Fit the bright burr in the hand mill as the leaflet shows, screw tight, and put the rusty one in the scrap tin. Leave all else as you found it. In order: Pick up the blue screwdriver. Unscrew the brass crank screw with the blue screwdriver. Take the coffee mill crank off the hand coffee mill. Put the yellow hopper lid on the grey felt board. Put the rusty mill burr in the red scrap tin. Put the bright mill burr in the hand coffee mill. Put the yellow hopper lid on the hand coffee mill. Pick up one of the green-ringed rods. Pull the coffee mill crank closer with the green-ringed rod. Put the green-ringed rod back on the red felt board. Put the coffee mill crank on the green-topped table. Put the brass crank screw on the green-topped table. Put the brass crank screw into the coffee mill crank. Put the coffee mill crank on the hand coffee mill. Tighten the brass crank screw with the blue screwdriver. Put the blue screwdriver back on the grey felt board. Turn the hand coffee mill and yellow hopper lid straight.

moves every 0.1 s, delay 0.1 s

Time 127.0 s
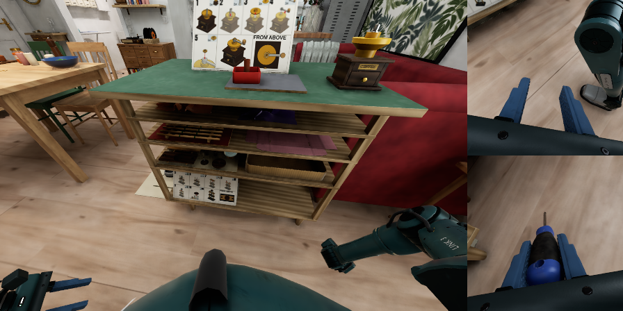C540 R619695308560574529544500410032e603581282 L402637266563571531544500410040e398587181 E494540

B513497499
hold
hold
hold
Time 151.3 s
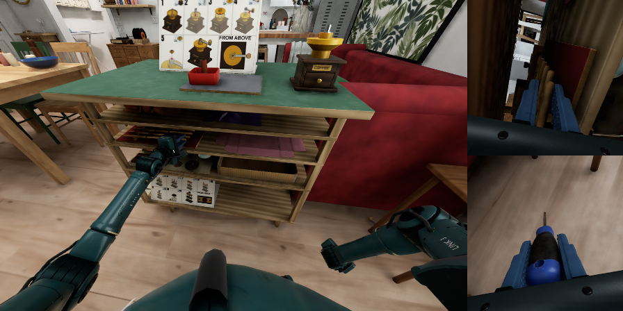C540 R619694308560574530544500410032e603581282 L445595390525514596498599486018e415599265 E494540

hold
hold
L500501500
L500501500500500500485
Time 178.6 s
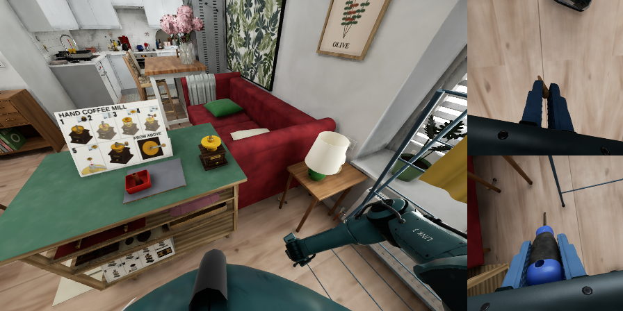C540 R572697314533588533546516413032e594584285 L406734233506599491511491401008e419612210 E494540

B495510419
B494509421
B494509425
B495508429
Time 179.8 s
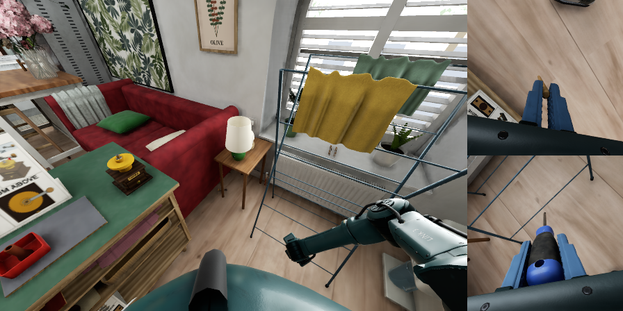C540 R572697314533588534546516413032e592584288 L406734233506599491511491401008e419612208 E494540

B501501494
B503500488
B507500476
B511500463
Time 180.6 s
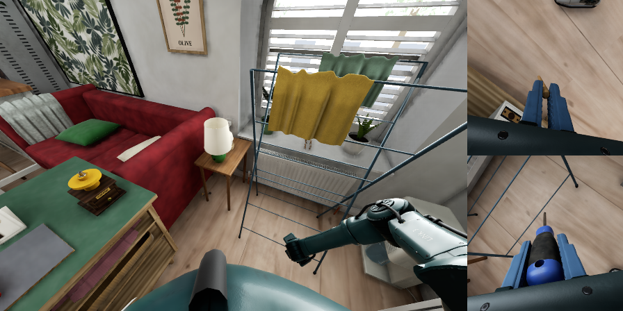C540 R572697315533588534546516413032e594584287 L406734233506599491511491401008e419612211 E494540

B522499422
B522499421
B521499422
B521498426
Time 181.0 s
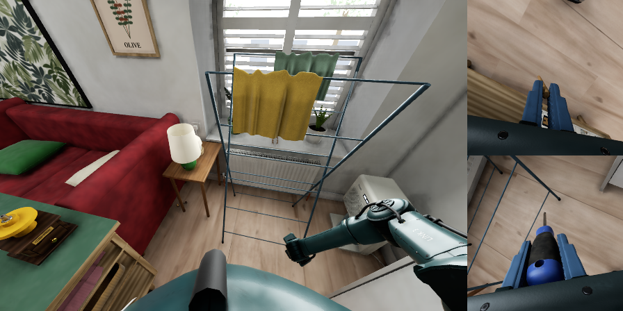C540 R572697314533588533546516413032e594584287 L405733233506599491511491401008e419612211 E494540

B519499431
B517499438
B515500447
B512500458
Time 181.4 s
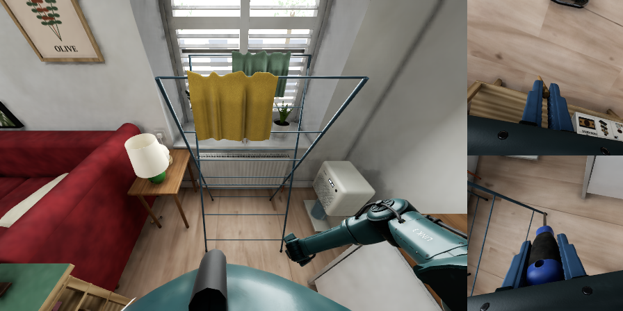C540 R572697314533588533546516413032e593584288 L406734233506599491511490401008e419612210 E494540

B508500470
B504499483
B503500492
B505503489
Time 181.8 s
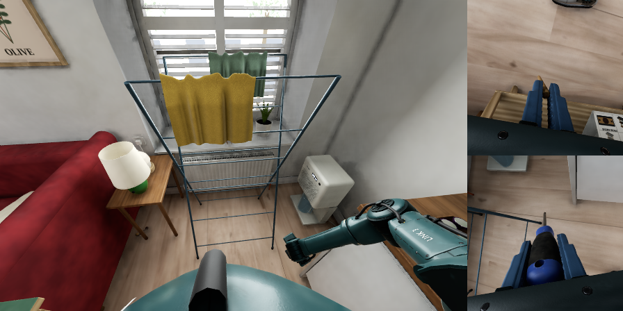C540 R572697314533588533546516413032e592584289 L406733233506599491511490401008e419612208 E494540

B510507476
B516510461
B521512448
B526514438
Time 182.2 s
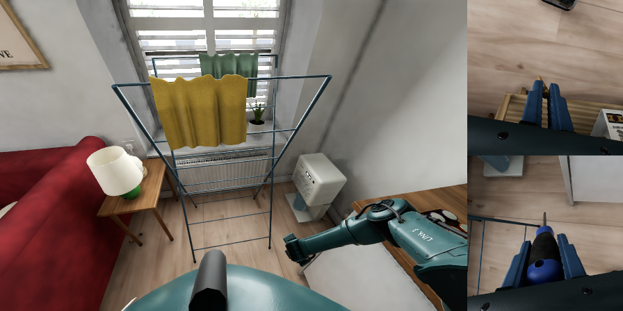C540 R572697315533588534546516413032e593584288 L406734233506599491511491401008e418612211 E494540

B529516430
B531518426
B531518424
B531517425
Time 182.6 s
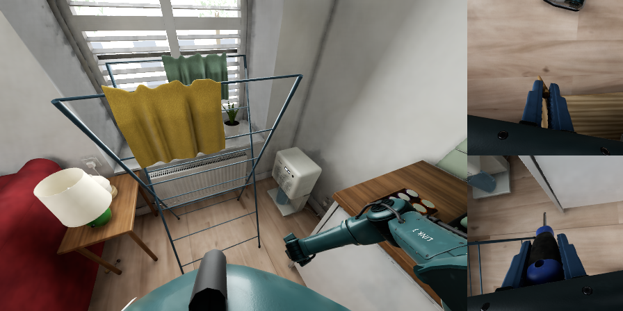C540 R572697314533588534546516413032e593584287 L406734233506599491511491401008e418612212 E494540

B529516428
B527515435
B523513445
B518510456
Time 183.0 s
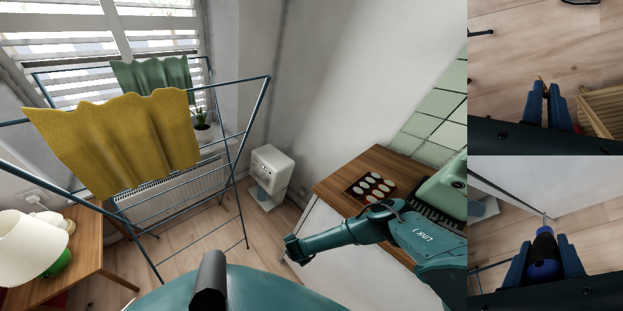C540 R572697314533588533546516413032e593584288 L406734233506599491511490401008e419612210 E494540

B512507469
B506504483
hold
hold
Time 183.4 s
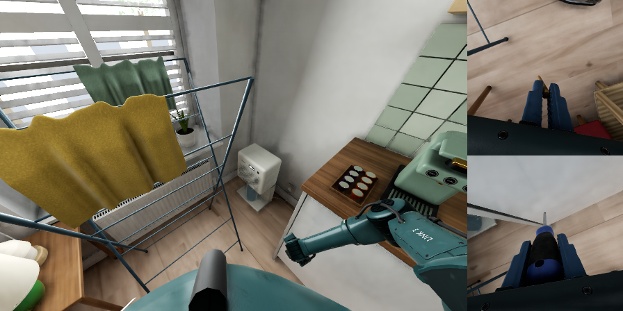C540 R572697314533588533546516413032e592584288 L406734233506599491511490401008e419612208 E494540

hold
hold
hold
E507501
E526505
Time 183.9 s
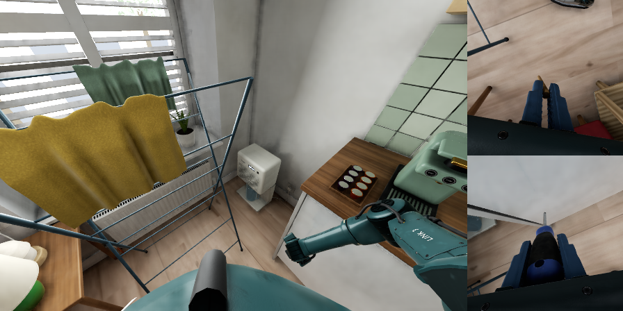C540 R572697314533588533546516413032e592584288 L406734233506599491511491401008e419612208 E494540

E555512
E588519
E617526
E640531
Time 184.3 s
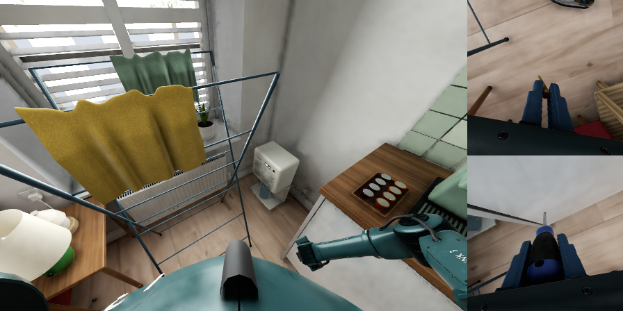C543 R592696295540588525524516404032e605583265 L410732256504599490487491401008e418611228 E508543

E655535
E660536
E654534
E639531
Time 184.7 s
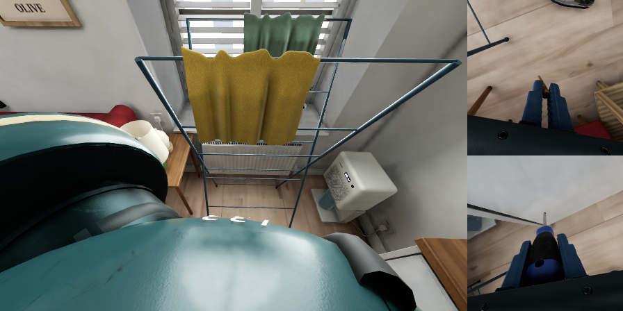C552 R616692228547588496461516409032e608579196 L447729306497599490430491429008e436607279 E545551

E614525
E583518
E548511
hold
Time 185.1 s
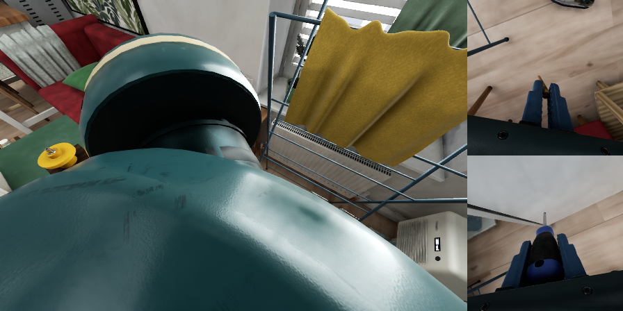C558 R603690177539588475424516437032e582577152 L489726323493599492406491469008e467605304 E572557

hold
hold
hold
hold
hold
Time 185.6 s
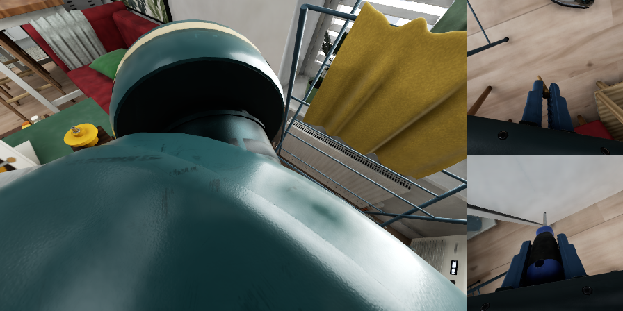C558 R601690172538588473421516441032e578577148 L494726324492599493404491473008e471605306 E575558

R499499500 L499498502502500500500
R499497501 L497495505504500501500
R498495502 L494490509507500502500
R498493502 L493487512510499502500
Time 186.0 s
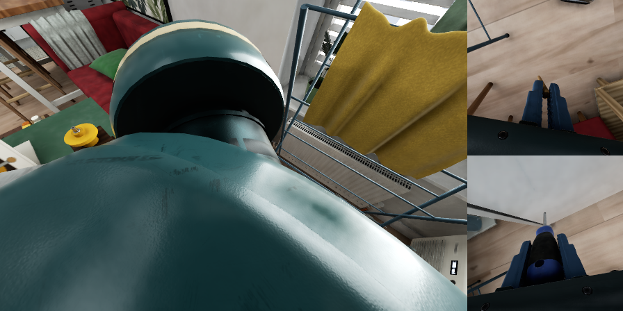C558 R600689172538588473421516441032e578576148 L492724326491600498404491473008e467604306 E575558

R497493502 L492487511510499502500
R498495502 L494489509509499502500e487494504
R498496503 L502491508508500501500e495491522
R499495502 L503492508507500501500e502486541
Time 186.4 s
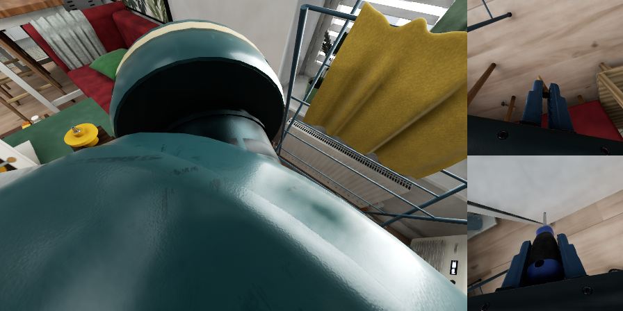C558 R599687173538588473421516440032e579575147 L491719330488599512405492471008e461601309 E575558

R498495502 L499492505506500501500e510483549
R498496501 L497493500504500501500e519483547
R498497501 L495493502504499502500e527484542
R499497501 L490493507505498503500e530485536
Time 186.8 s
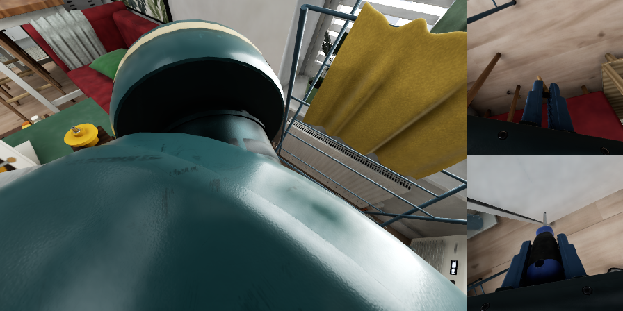C558 R598685174538588473421516441032e579574146 L490716331487597520405494471008e468594328 E575558

R499496501 L490493506505498502500e532488529
R498496501 L493493505505499502500e533490522
R498496501 L491491509507499503500e534491518
R498496502 L489487514510499503500e536491515
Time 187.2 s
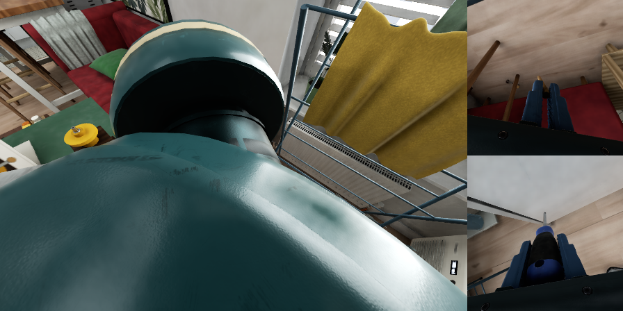C558 R598683174538588473421516441032e579573146 L487713335484595528405494468008e482589338 E575558

R498495503 L488483516512499503500e529492511
R498495503 L488481517514499504500e519494507
R499496501 L487479518516499505500e509496504
R499497501 L488477518517499504500e504497503
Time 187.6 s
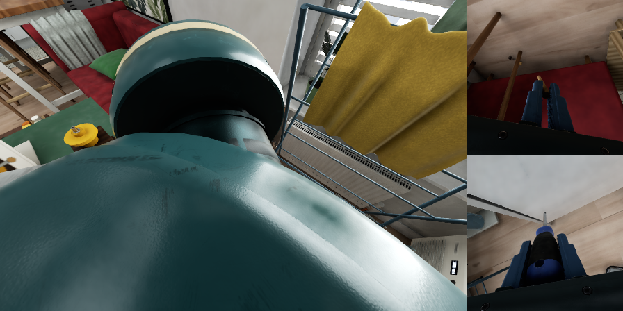C558 R597681175538588473421516441032e580572145 L482704342479586546406496466008e490586342 E575558

L487476518517499504500e501498501
L489477517516499504500
L490480516514499504500
L492485512511499503500
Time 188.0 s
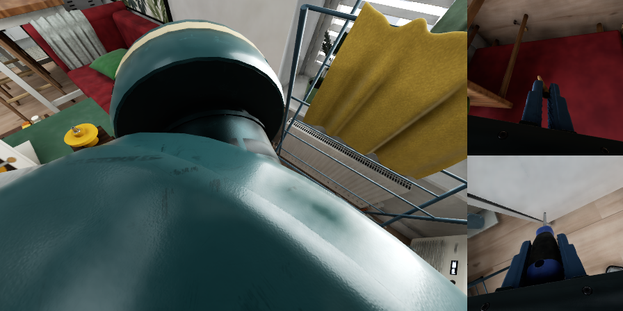C558 R597681175538588473421516441032e580572145 L478695349474572564407499464008e490585342 E575558

R500500500 L494490508508500502500
L497494504504500501500
hold
hold
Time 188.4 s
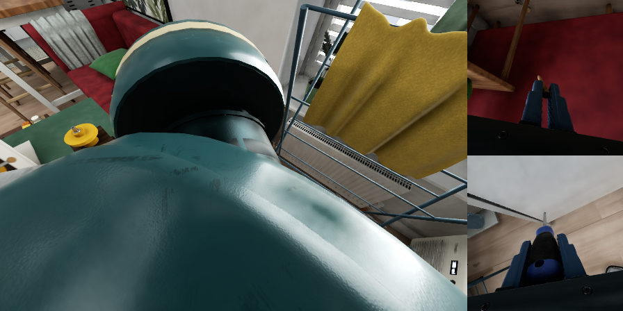C558 R597681175538588473421516441032e580572145 L476692352473567569407500464008e490585342 E575558

hold
R500500500 L500501500501500500500
R500503500e500503500 L500503500e500504499
R500506500e500506500 L500507500500500500500e500507500
R500510500e500510500 L500510500e500510501
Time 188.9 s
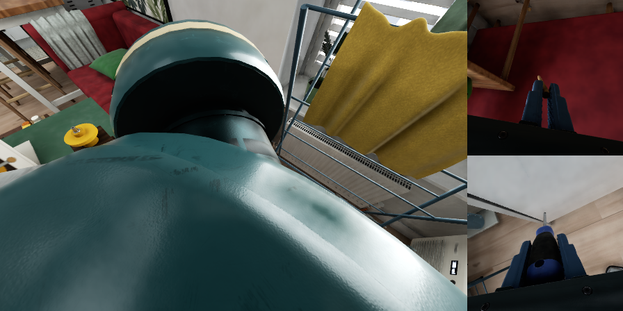C558 R597681175538588473421516441032e580573145 L476692352473567569407500464008e490586342 E575558

R500512500e500513500 L500513500e500513501
R500516500e500516500 L500516500e500516501
R500519500e500519500 L500519500e500519500
R500522500e500521501 L500522500e500521499
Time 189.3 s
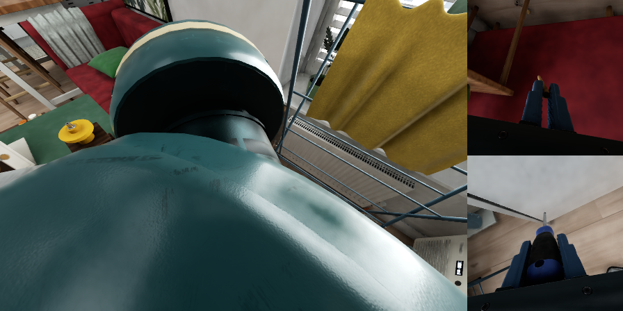C558 R597681175538588473421516441032e580573145 L476692352473567569407500464008e490587342 E575558

R500524500e499523502 L500525499e501524497
R500524500e499523502 L500525499e501524497
R500523500e499522501 L500523500e500522498
R500521500e500521500 L500521500e500520500
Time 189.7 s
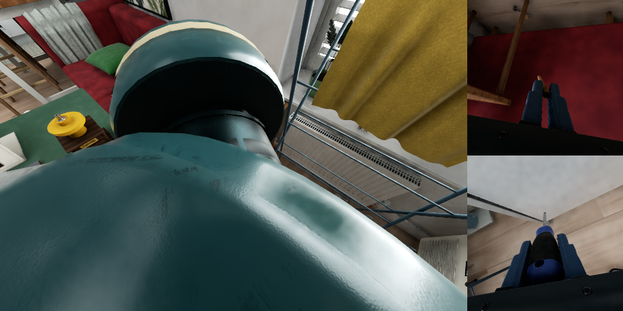C558 R597683175538588473421516441032e579574146 L476694352473567569407500464008e490588341 E575558

R500520500e500520499 L500520500e500520501
R500520500e500520499 L500520500e500520501
R500520500e500521500 L500520500e500520500
R500520500e500520500 L500520500e500520501
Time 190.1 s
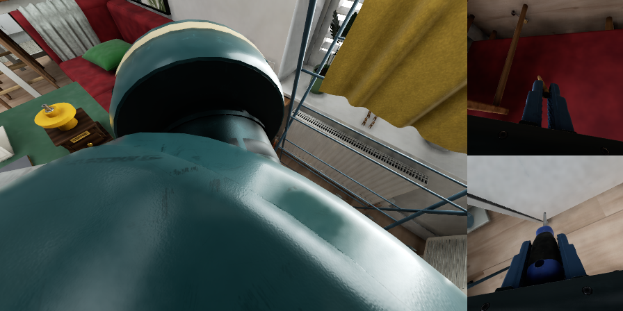C558 R597683175538588473421516441032e579574146 L476694352473567569407500464008e490588341 E575558

R500520500e500521500 L500521500e500521500
R500520500e500520499 L500520500e500520501
R500521500e500521500 L500521500e500521500
R500521500e500521500 L500521500e500521500
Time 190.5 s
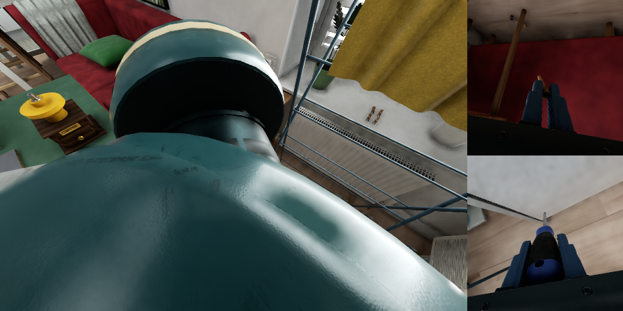C558 R597683175538588473421516441032e579574146 L476694351473567569407500464008e490588341 E575558

R500520500e500520500 L500520500e500521500
R500519500e500520499 L500520500e500520501
R500521500e500521500 L500521500e500521500
R500522500e500521500 L500522500e500522500
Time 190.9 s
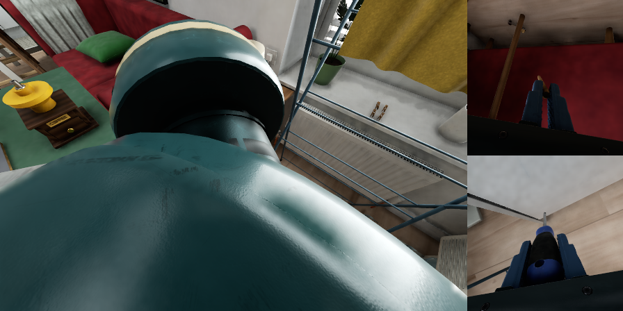C558 R597683175538588473421516441032e579574146 L476694352473567569407500464008e490588341 E575558

R500521500e500521500 L500521500e500521500
R500520500e500520499 L500520500e500520501
R500521500e500521500 L500521500e500521500
R500522500e500521500 L500522500e500522500
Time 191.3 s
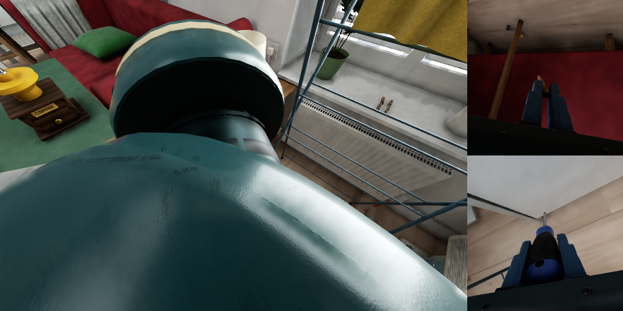C558 R597683175538588473421516441032e579574146 L476693352473567569407500464008e490588341 E575558

R500521500e500521500 L500521500e500521500
R500519500e500520500 L500520500e500520500
R500519500e500520500 L500520500e500520500
R500521500e500521500 L500522500e500521499
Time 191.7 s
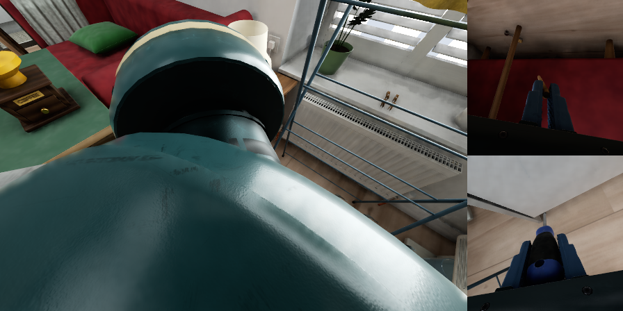C558 R597683175538588473421516441032e579574146 L476694352473567569407500464008e490588341 E575558

R500521500e500521500 L500521500e500521500
R500521500e500521500 L500521500e500521500
R500520500e500520500 L500520500e500520501
R500520500e500520500 L500520500e500520500
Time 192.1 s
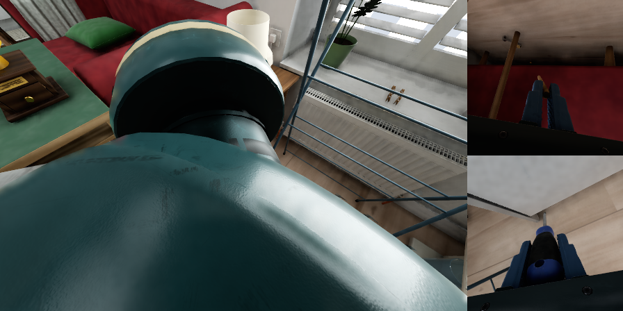C558 R597683175538588473421516441032e579574146 L476694352473567569407500464008e490588341 E575558

R500519500e500519499 L500519500e500519501
R500521500e500521500 L500521500e500521500
R500520500e500521500 L500521500e500521501
R499521500e500521500 L500521500e500521500
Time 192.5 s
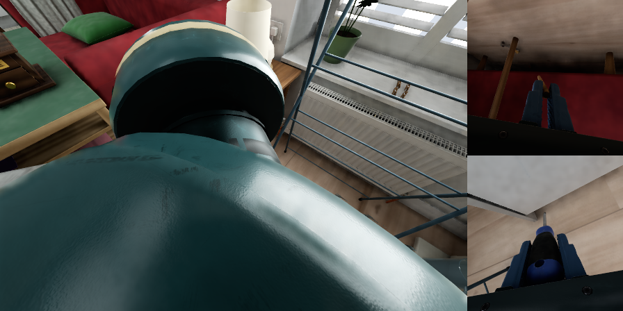C558 R597683175538588473421516441032e579574146 L476694352473567569407500464008e490588341 E575558

R500520500e500521500 L500520500e500520500
R500520500e500521500 L500520500e500520500
R500520500e500520500 L500520499e500521500
R500520500e500520500 L500521500e500521500
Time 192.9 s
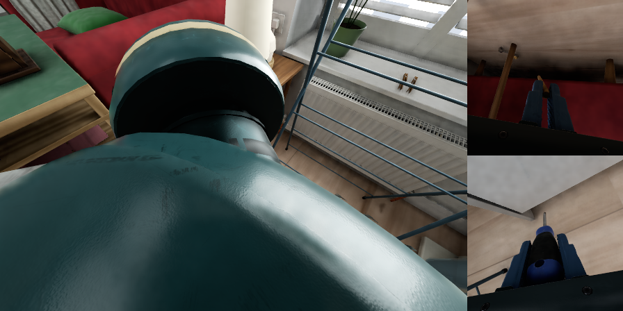C558 R597683175538588473421516441032e579574146 L476694352473567569407500464008e490588341 E575558

R500520500e500521500 L500521500e500521500
R500519500e500520499 L500519500e500520501
R500516500e501518498 L500516500e499517503
R500513500e501515498 L500513501e499514504
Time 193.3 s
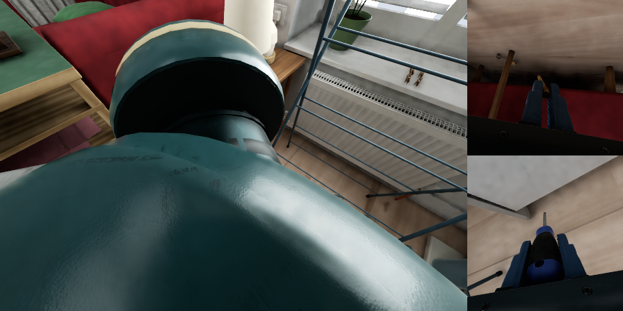C558 R597682175538588473421516441032e580574145 L476693351473567569407500464008e490587341 E575558

R500510500e501511499 L500510500e500511502
R500506500e500507500 L500506500e500507501
L500503500
R500501500
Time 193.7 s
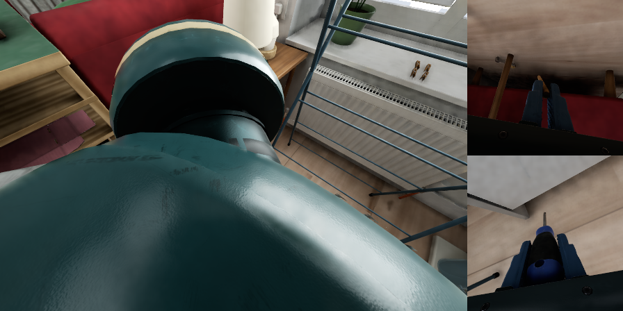C558 R597681175538588473421516441032e580572145 L476692352473567569407500464008e490585342 E575558

hold
hold
hold
L500501500
R500505500e500505500 L500505500e500505500
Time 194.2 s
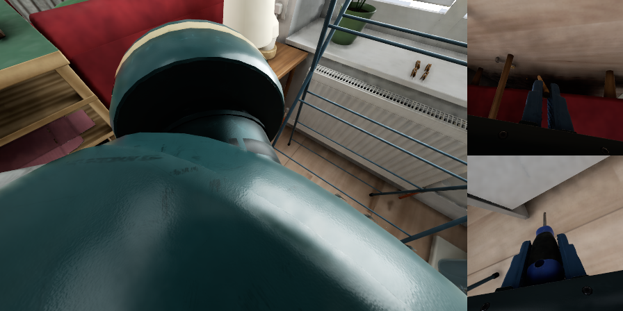C558 R597681175538588473421516441032e580572145 L476692351473567569407500464008e490586342 E575558

R500513500e500513500 L500513500e500513500
R500521500e500520501 L500520500e500520500
R500524501e500523501 L500524500e500523498
R500524500e499523501 L500524500e501523498
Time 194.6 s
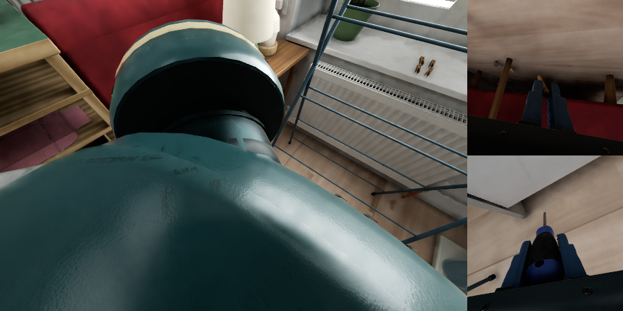C558 R597682175538588473421516441032e580573146 L476693352473567569407500464008e490586341 E575558

R500519500e500520499 L500520500e500520500
R500512500e501513498 L500512500e500513503
hold
R500500500
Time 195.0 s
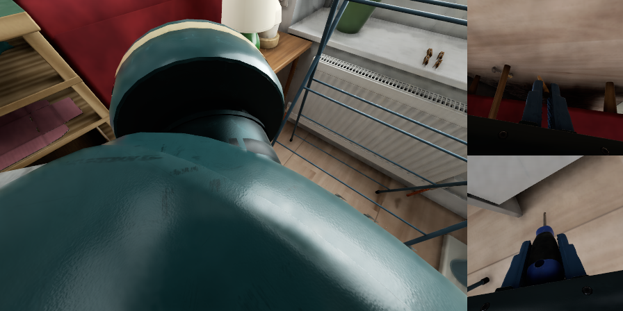C558 R597681175538588473421516440032e580572145 L476692351473567569407500464008e490585342 E575558

hold
hold
hold
L498503502
L495505504501501500500
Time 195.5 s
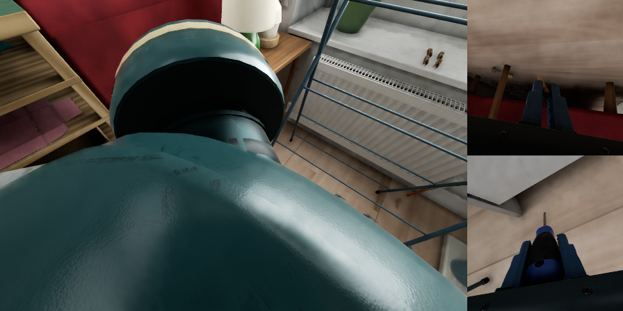C558 R597681175538588473421516441032e580572145 L476692352473567569407500464008e490586342 E575558

L491509507502503500500e502507493
L487511509502504501500e504510490
L486513511502504501500e503512487
L485514512503504501500e500513485
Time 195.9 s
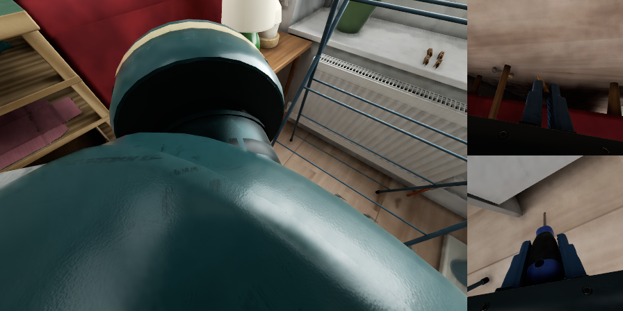C558 R597681175538588473421516441032e580572145 L472696355475565572405500468008e491590338 E575558

L485514511503505501500e498515484
L486513510502505501500e496513484
L489509508e496509488
L493506505501502500500
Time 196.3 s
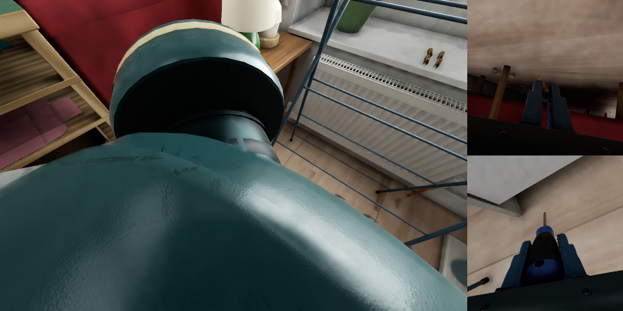C558 R597681175538588473421516441032e580572145 L466701360480562576403500474008e490595331 E575558

L497503502
hold
hold
hold
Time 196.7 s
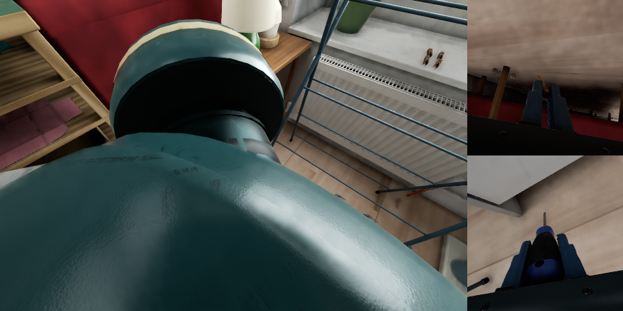C558 R597681175538588473421516441032e580572145 L464703360481562576403500475008e489596330 E575558

E493501
E471505
E438511
E404518
E377523
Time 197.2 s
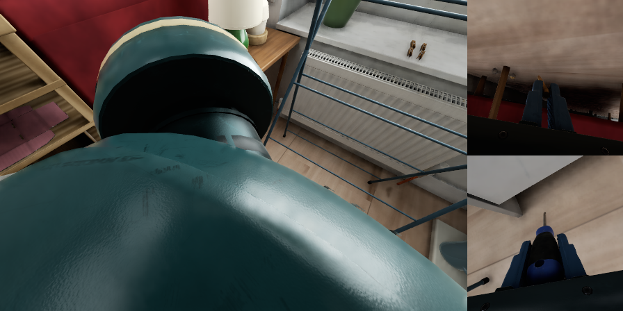C560 R604681190542588479431516430032e591572158 L446702354470562573408500461008e475595328 E567560

E362526
E361526
E375524
E402519
